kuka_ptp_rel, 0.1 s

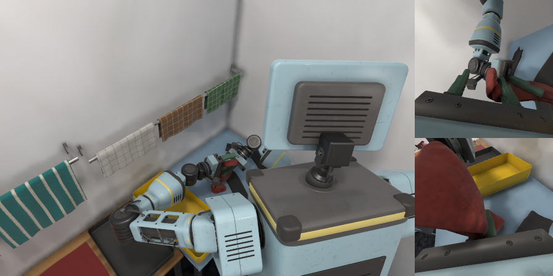R joints 61 -5 -38 66 77 -84 108, 463 135 117, -32 78 -54, 92 38 0, 5. L joints 68 64 -71 120 155 -17 171, 443 114 233, 31 -94 -13, 8 17 -98, 60. Torso joints 463. Base. Camera -265 391 1099, 70 -17 -70, -21 -98 2

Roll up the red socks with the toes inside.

R: PTP_REL {A1 -0.05, A2 -0.07, A3 -0.03, A4 -0.21, A5 -0.05, A6 0.11, A7 -0.19}
R: GRIP(4.6)
